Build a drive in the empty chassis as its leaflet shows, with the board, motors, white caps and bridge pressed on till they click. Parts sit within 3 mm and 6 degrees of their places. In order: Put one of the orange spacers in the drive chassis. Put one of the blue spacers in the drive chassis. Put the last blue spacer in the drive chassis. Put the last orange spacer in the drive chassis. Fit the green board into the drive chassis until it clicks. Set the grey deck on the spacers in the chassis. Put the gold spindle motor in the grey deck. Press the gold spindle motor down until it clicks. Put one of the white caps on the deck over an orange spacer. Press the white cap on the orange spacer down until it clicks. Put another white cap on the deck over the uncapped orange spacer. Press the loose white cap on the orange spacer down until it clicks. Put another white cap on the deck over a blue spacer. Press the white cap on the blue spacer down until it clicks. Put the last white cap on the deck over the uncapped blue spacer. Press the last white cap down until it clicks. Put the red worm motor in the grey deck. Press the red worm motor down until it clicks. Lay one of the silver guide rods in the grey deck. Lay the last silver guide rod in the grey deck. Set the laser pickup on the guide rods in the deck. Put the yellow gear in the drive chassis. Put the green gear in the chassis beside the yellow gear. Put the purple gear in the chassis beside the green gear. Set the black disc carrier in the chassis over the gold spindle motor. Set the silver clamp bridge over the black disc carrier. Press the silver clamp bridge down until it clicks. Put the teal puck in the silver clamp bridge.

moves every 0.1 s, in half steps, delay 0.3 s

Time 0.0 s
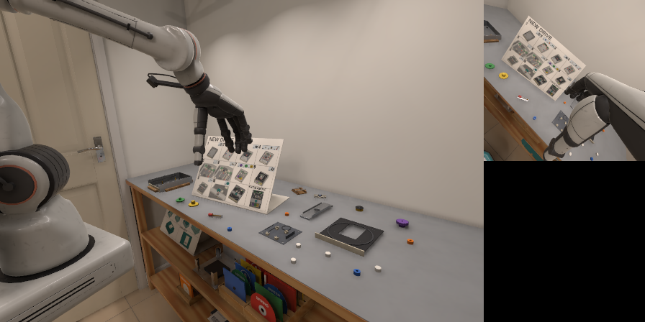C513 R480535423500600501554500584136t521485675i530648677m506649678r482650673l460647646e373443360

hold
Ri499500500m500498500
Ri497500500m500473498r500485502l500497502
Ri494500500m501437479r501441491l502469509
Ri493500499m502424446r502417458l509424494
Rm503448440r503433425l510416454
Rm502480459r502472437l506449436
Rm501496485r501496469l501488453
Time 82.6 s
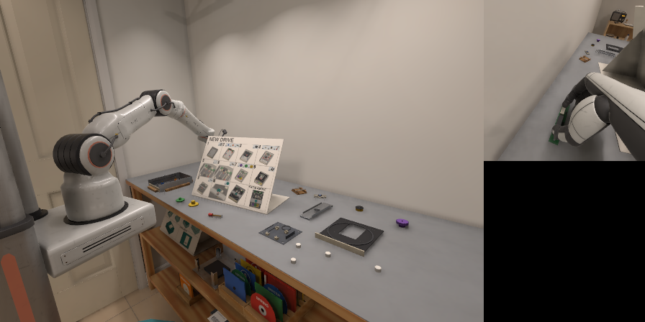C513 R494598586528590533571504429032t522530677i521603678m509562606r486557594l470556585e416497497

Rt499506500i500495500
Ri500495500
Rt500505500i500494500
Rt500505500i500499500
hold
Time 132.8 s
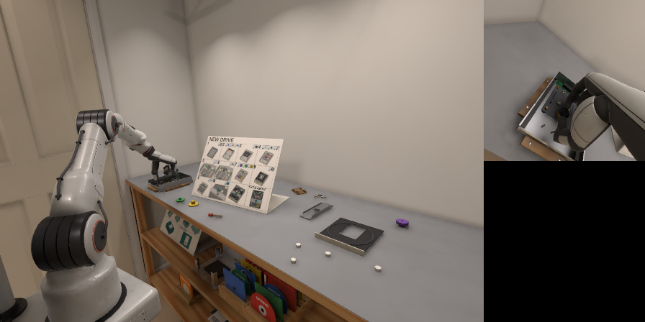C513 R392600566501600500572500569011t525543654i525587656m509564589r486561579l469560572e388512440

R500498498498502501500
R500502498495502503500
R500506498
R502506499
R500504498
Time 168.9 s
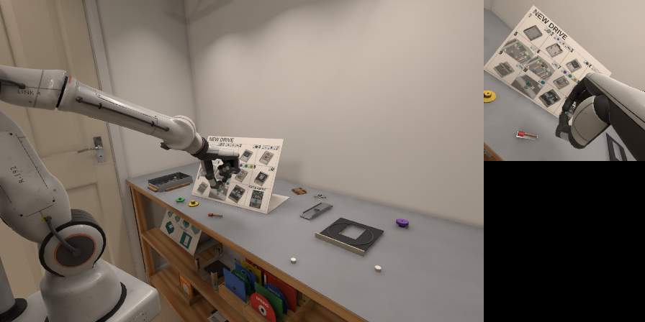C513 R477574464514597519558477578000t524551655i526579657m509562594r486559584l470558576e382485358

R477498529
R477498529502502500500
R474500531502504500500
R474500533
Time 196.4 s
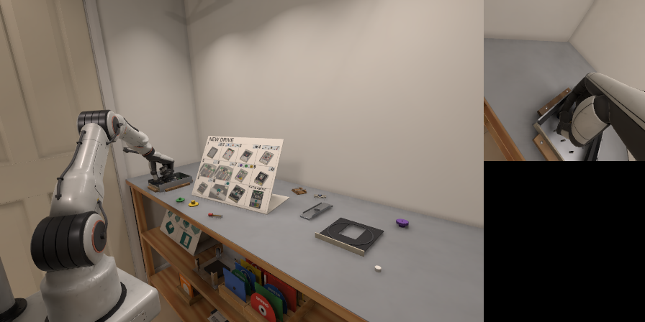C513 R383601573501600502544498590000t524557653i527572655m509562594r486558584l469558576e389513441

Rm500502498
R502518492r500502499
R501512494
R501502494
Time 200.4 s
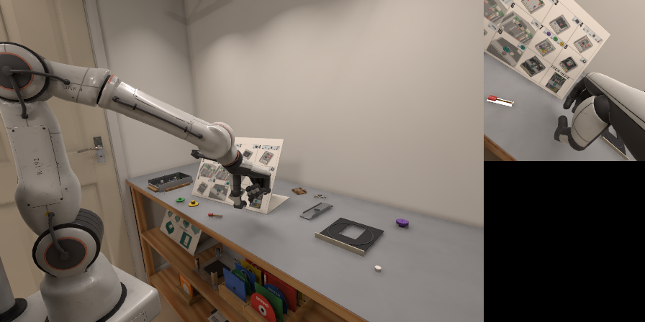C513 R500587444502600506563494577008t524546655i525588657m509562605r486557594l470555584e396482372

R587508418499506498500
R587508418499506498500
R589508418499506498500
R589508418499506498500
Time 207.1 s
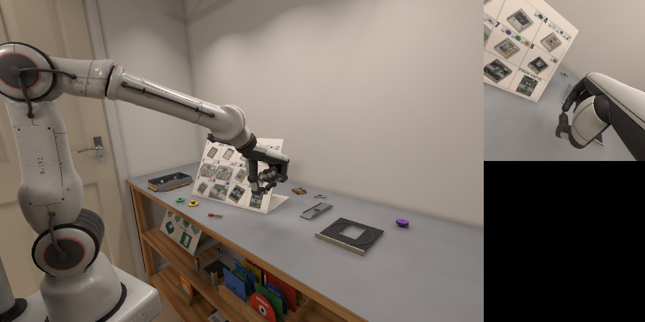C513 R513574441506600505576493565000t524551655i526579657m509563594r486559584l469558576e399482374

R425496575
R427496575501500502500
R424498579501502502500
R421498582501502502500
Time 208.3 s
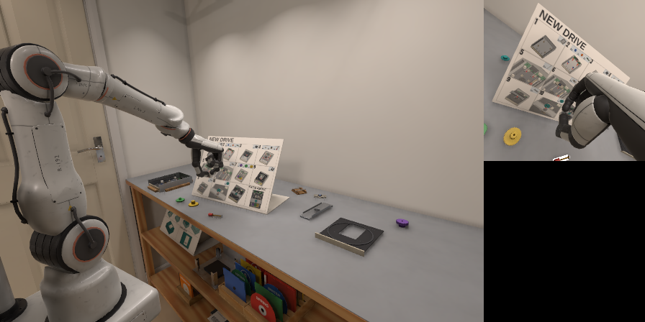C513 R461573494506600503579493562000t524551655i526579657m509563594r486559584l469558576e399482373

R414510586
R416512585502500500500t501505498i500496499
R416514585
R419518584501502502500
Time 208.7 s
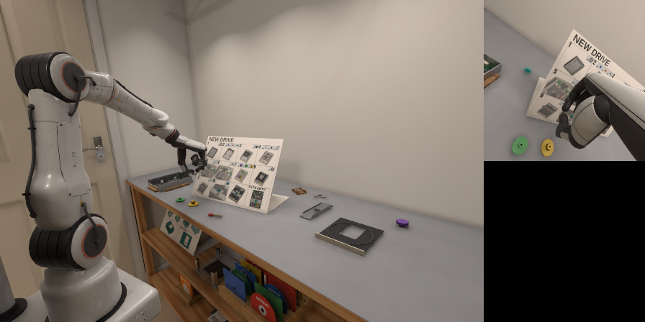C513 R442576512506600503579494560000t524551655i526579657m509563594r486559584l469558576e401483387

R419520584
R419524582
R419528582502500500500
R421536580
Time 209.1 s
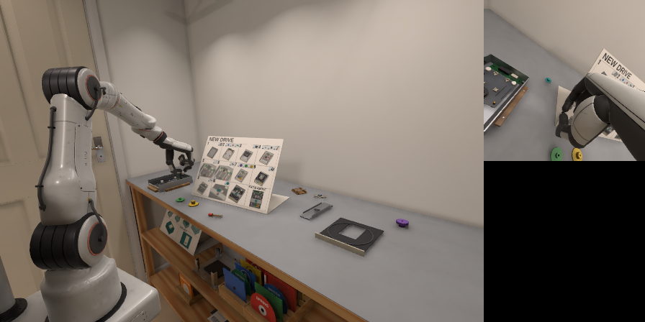C513 R423579531506600503580494559000t524552655i526580658m509563594r486559584l469558576e399487404

R425544575502500500500
R441548560
R457548543
R478540522
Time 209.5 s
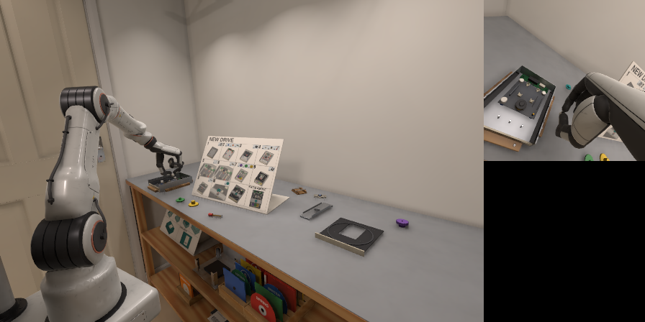C513 R405587549506600502581494559000t524552655i526580658m509563594r486559584l469558576e393496422

R492528508
R500512500
R503502497502502500500
R503496497
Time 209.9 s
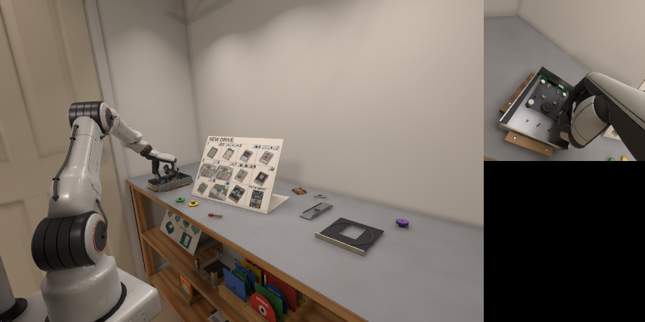C513 R397597557506600503581494559000t525552655i526580658m509563594r486559584l469558576e388506434

hold
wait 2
R503496497
R503496495
hold
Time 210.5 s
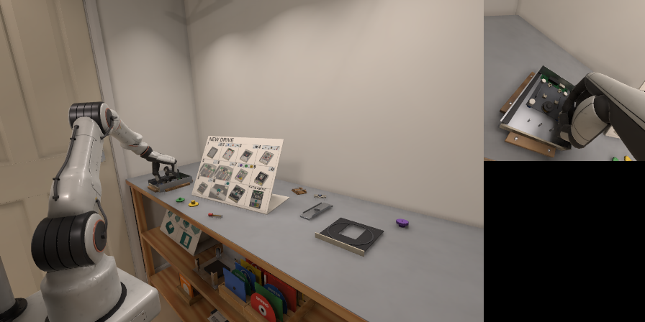C513 R397598557506600503581493558000t525552655i526580658m509563594r486559584l469558576e388506434

hold
hold
R501500496
R501500496502498499500
R500502498t500504498i501495497
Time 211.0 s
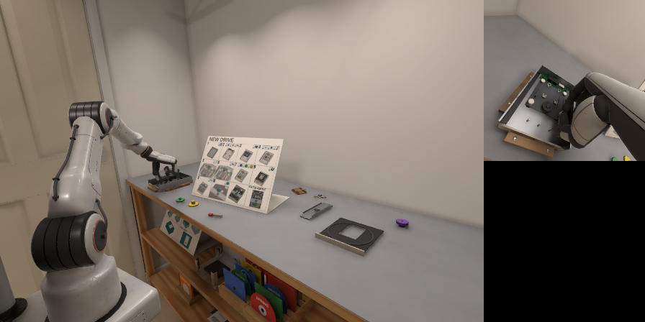C513 R397598557506600503581493558000t525552655i526580658m509563594r486559584l469558576e388506434

R501506496500500498500
R501510496
R500510498
R500504498
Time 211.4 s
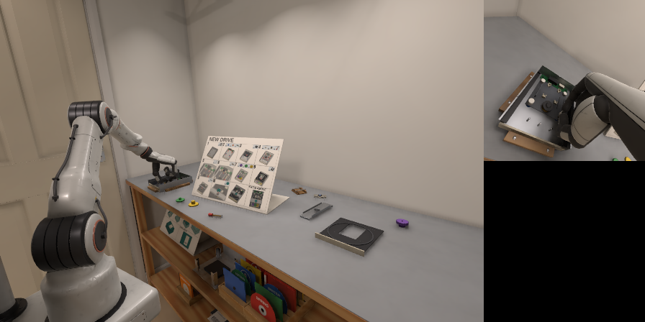C513 R398598557506600504581492559000t524552655i526579658m509563594r486559584l469558576e388506434

hold
hold
Rt500502499i500497498
Rt500501500i500499500
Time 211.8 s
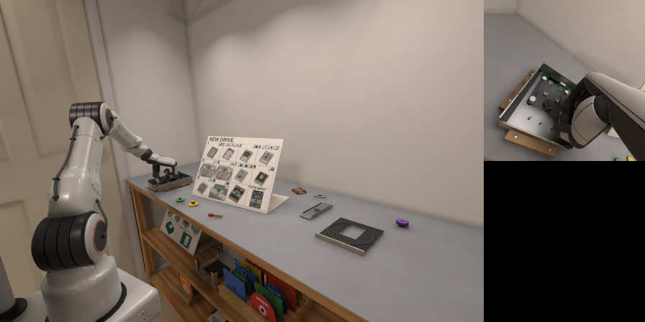C513 R398600557507600504581492558000t524552655i526579658m509563594r486559584l469558576e388506434

Rt500499500i500501500
Rt500498500i500502500
Rt500497500i500503500
Rt500497500i499505500m500500503r500500503l500499502
Rt500499499i499504499m500501505r500501505
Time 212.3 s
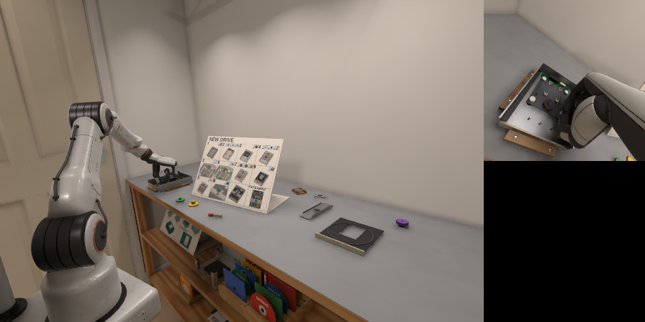C513 R398600557507600504581492558000t524551655i526579658m509563594r486559584l469558576e388506434

Rm499502505r500500505l500499502
Rm499501505l501500502
Rr500500503l501500502
Ri500499500m500500503r500500503l501500502
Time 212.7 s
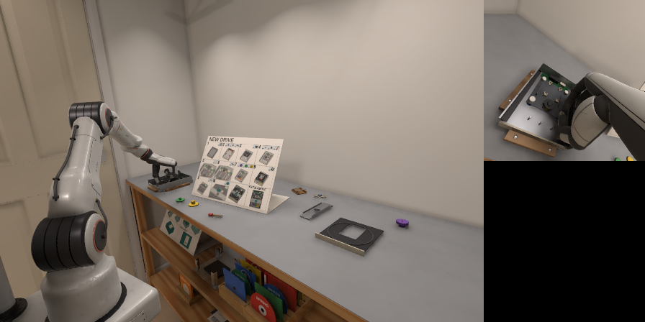C513 R398600557507600504581492558004t524548655i525585657m509563597r486559587l469557578e388506434

Rm500500502l500500502
Rm500500502r500499502l500500502
Rm500499502l500500502
Rr500499501l501500502
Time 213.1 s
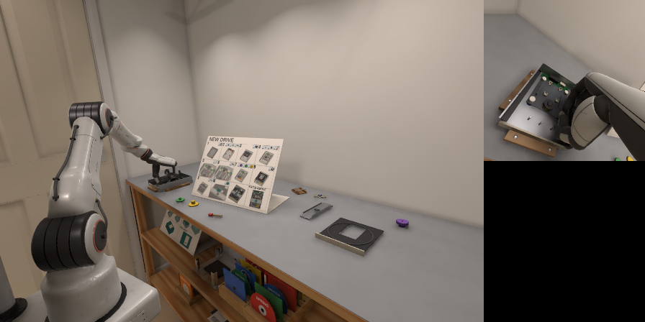C513 R398600557507600504581492558005t524549654i525586657m509563602r486559592l469556580e388506434

R500496498m500499502l501500502
R500492498l501499502
R500488498t500504500i500495499
R500490498500500502500
R501496496499498504500t500504500i501495500
R501500496497498503500t500503500i500495500
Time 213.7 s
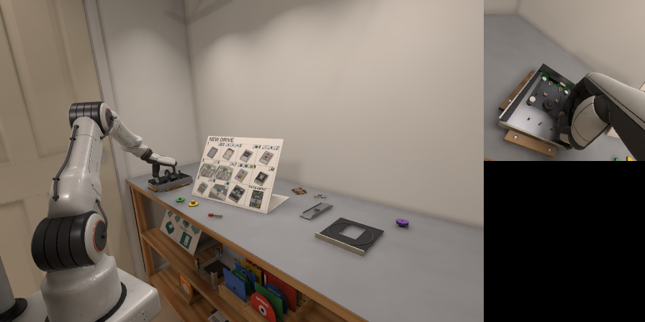C513 R398600557507600504581492558004t524549654i525585657m509562605r486557594l470556584e388506434

R501498496497498503500t500503500i500495500
R499498498497498505500t500503500i500495500
R500496498499496506500t500504500i501495500
R500496498499496504500t500504500m499500501
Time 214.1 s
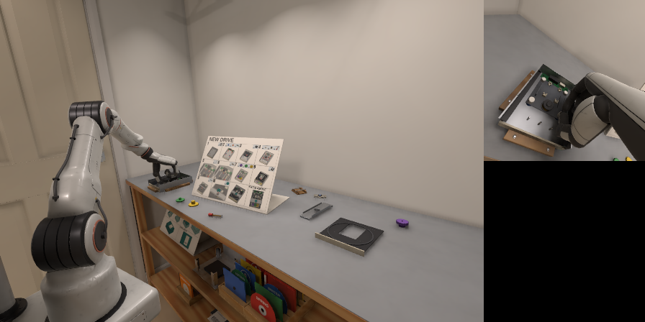C513 R398599557505600503580494559000t524553654i526580657m509561605r486557594l470555585e388506434

R501498496498498501500t500499500i501499499
R500504498t501502499i501496498m499500499r500500499l500500499
R500506498m500500496r500500496l500501497
R500506498m501500495r500500496l501500496
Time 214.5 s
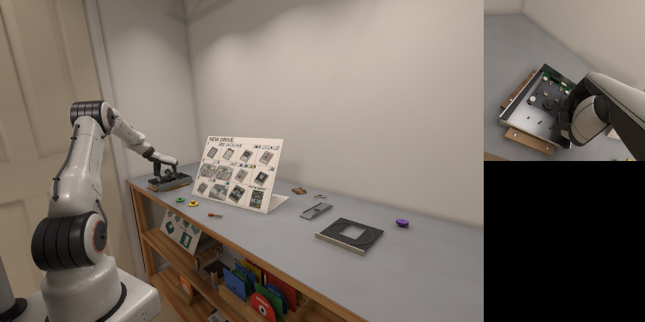C513 R397599557502600501579498561000t524557655i527575658m509561605r486557594l470555585e389506434

R501506496t500502499m501500496r500500496l501501496
R501510496i500498499m500500496r500501496l500501497
R501514496t500504498i500496498m500501497
R499516494t501507497i501494497m500501496r500501497l500501497
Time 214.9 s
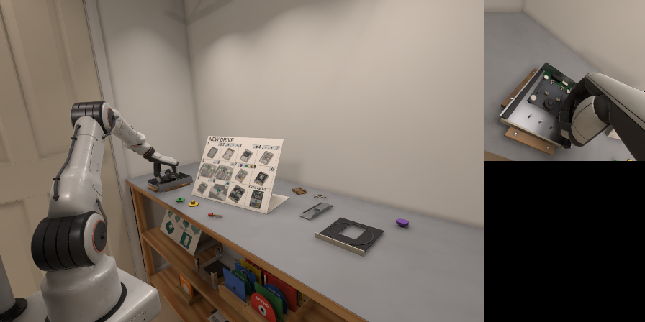C513 R397600557502600500579499561000t525557655i527574657m508561602r486557590l470556582e389506434

R499520494i501493497m500500496r500501496l501501497
R501522494t501507498m500500496r500501496l501501497
R499524494m500500496r500501496l500501497
R499524494498500501500m500501496l500501497
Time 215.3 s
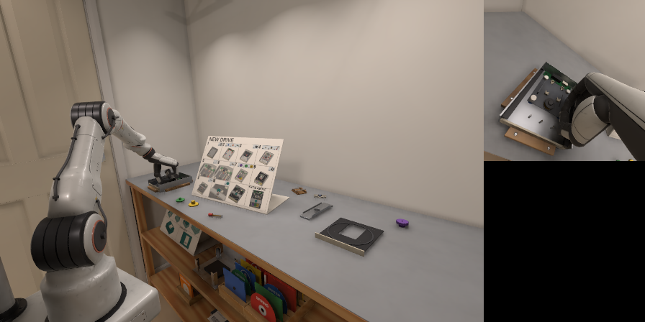C513 R397601557501600501579498561000t524557653i527573655m509562597r486558586l469557578e389506434

Rm500501497r499501497
Rm500501498r499502498
hold
R501520494
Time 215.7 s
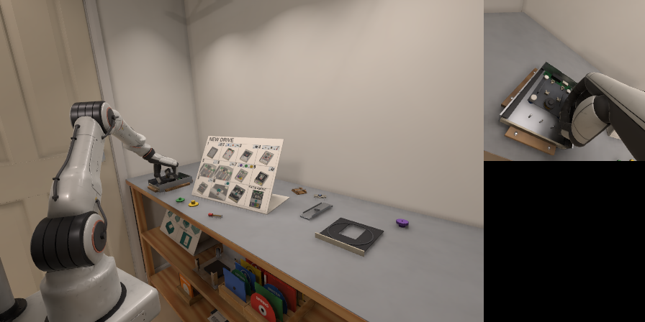C513 R397601557501600502579498561000t524557653i527573655m509563592r486559581l469559574e389506434

R501512494
R501504496
R501496496
R501488496
R500482498m500500499
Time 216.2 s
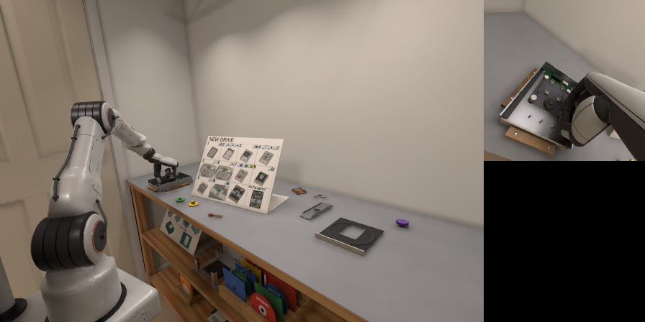C513 R397601557501600501579499561000t524557654i527573655m509564590r486561580l469559573e389506434

R500470498
R500456498
R500450498
R501458496
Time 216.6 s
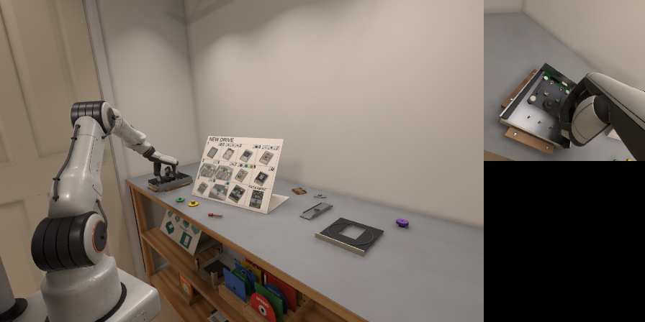C513 R397599557501600500579499561000t524557654i527573656m509564589r486561580l469559573e390506434

R500474498
R500488498t501504498i500496498m500501498r500501497l500501498
Rt500501499i500499499m500500501r500501500l500500499
Ri500500499m500499504r500499503l501499502
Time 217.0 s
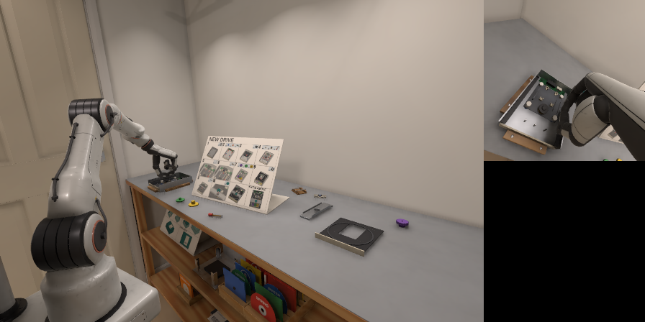C513 R397590557501600501579499561000t524557654i527573656m509564589r486561580l469559573e390504432

Rt500501499m500499506r500498505l501498504
Rm500499505r500498504l501498504
Rl500499502
Rt501497504i500502503m500500502r500500502l500500502
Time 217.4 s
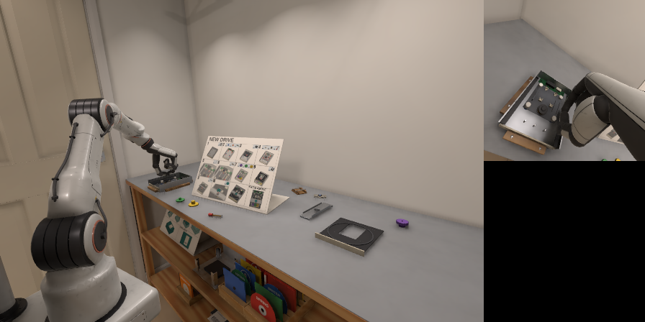C513 R397589557501600500579499561000t524557654i527575656m509563591r486560581l469559573e390504432

Rt500483515i496524519m500500503r500500502
Rt498456523i494553523m500500507r500500503l501500502
Rt498438516i496564512m500500508r500501504l501500502
Rm500500508r500501505l500500502
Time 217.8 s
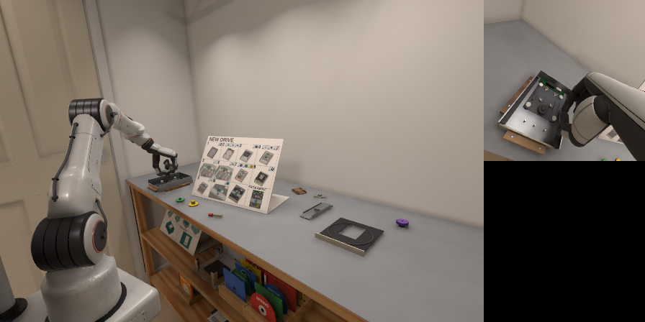C513 R397589557501600500579499561000t524556655i527575657m509562595r486559584l469557576e390504432

Rt499472497i501517497m500500504r500500503l500500502
Ri500506498r500500503l500500502
Rr500499502l500500502
Rl500500502
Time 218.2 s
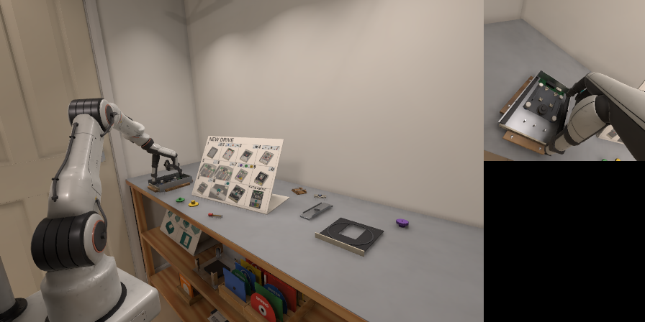C513 R397589557501600500579499561091t522491677i521645677m509562605r486560590l469557579e390504432

Rr500499501l501500502
Rr500499501
Rr500499501l501499501
Rr500499501l500499501
Rl500499501
hold
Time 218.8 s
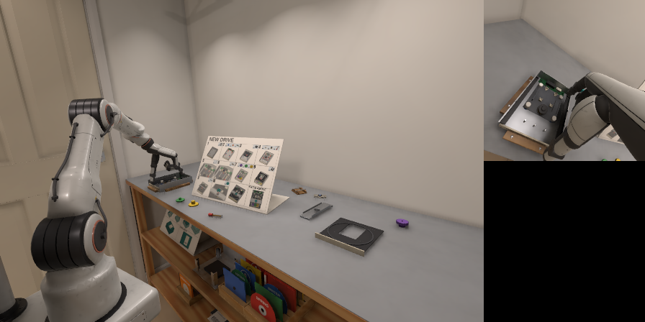C513 R397589557501600500579499561100t521484675i521649676m509562605r486558593l470557583e390504432

Rl501499501
R501496496t500507501i500491502
R502492490502502500500t500513501i500485502
R506488485502504500500t500516501i500483501
R513484472501508502500t500513500i500487500
R520484459501510502500t500513500i500488500
R525488444503514503500t499514500i500487500
R530490433505516503500t500514500i500487500
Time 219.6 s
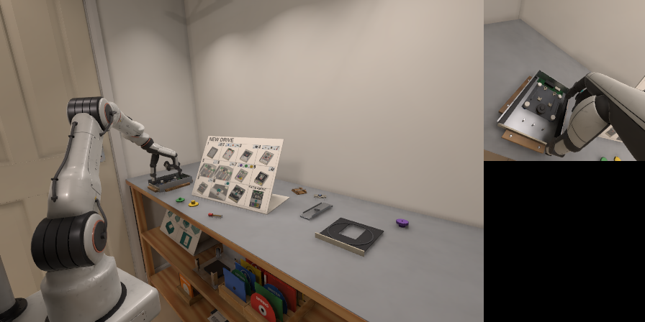C513 R398588555501600501580499560079t522497676i521633678m509562605r486557594l470555585e390503431

R534490428505518505500t500512500i500488500
R533490430505520505500t500510500i500488500
R535494430503520503500t500509500i500488500
R537496431503518503500t500509500i500490500
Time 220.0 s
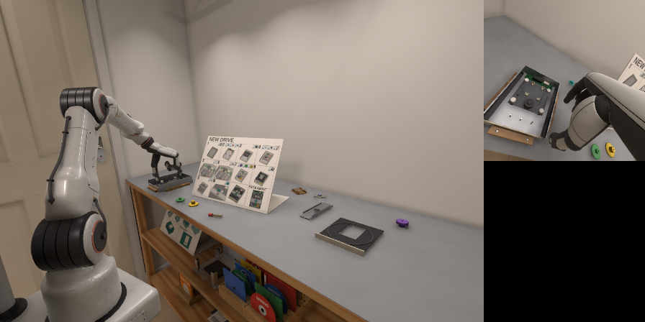C513 R403586545498600504585499552053t521515676i521616678m509562605r486557594l470555585e392496421

R537496431503518503500t500509500i500495500
R537496431503520503500t500501500
R538496433503520503500t501504499i501493499m500500498r500500498l500501498
R540498434505520503500t500503500i500499500m499500500r499500500l500501500
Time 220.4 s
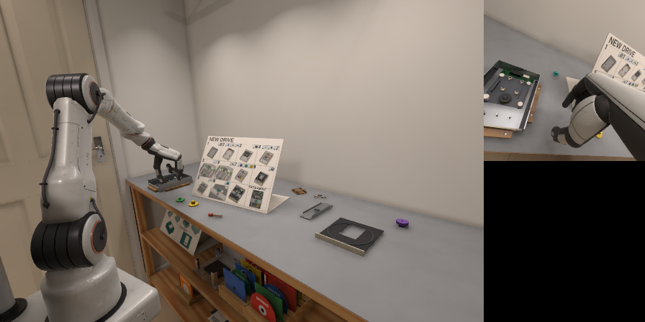C513 R409585532496600509591500541035t521526676i521603678m509562605r486557594l470555585e395489409

R542498434505518503500t500503500i500498500
R544500434503518503500t499499501i499502501m500500502r500500501l500500501
R544500434504520501500t500501500i500499500m500500501
R544500436504520501500t500501500i500501500
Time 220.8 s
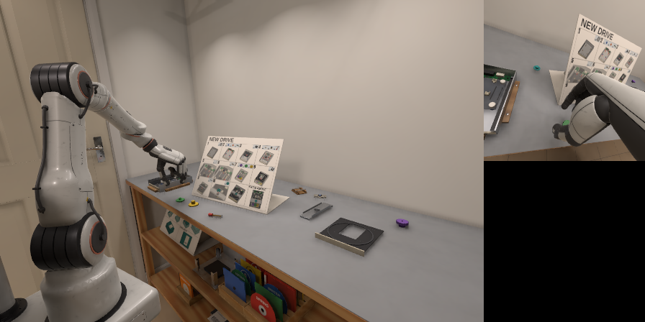C513 R419584516495599515597501526025t522533676i522596678m509562604r486557593l470556584e398485397

R546500437506520501500
R548502437506520501500
R547504439506518501500i499500500
R549504442504518499500
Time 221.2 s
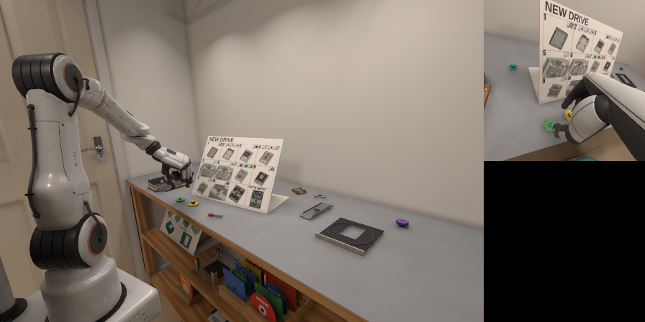C513 R428585503495598520599502512025t521534677i522598678m509562605r486557594l469556584e399482386

R551504442504520499500
R551506442506520499500
R550506444506520499500
R552506445504520499500
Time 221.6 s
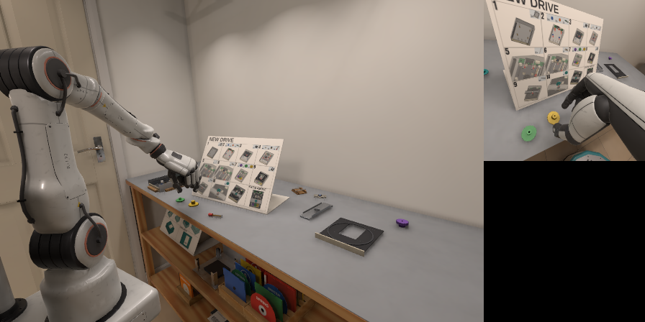C513 R439586490497597526600503498025t522534677i521599678m509562606r486557594l469556584e399482376

R552508446504518499500
R554512447506518499500
R553514449507520497500
R553516449505520497500
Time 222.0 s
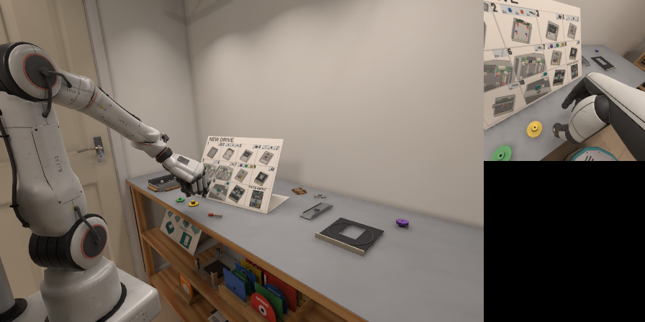C513 R450587478501595531599505484025t522534677i521599678m509562606r486557594l469556584e398482368

R543518459505516497500
R535520467503512497500
R523520479500508498500
R513518489
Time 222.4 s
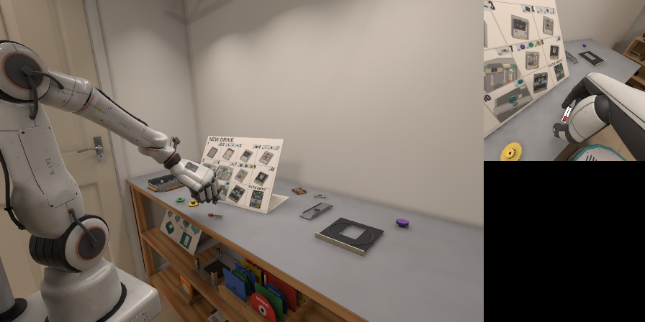C513 R462590468505593535595506471025t522534677i521599678m509562606r486557594l469556584e396482364

R503510495500502498500
R500502498500502498500
hold
hold
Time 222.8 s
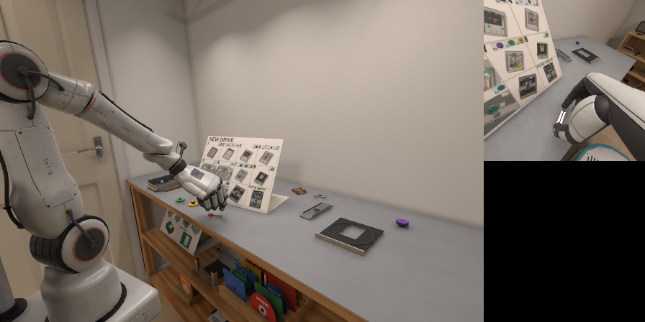C513 R467594463508593536594506465025t522534677i521599678m509562606r486557594l469556584e395482365

hold
hold
R500500500
R500502502
